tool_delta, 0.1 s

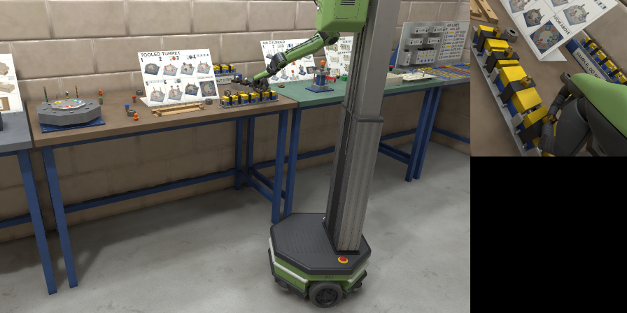R 151 554 2127, 0 100 8, -87 -4 50, 3, tips 18 33 107, 18 58 108, 7 45 63, -10 43 55. Base. Camera 1472, 1 41 91, 100 -3 0

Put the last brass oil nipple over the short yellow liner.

R500500500500500500505t500496500i499503500m500500500r500500500 B500500500
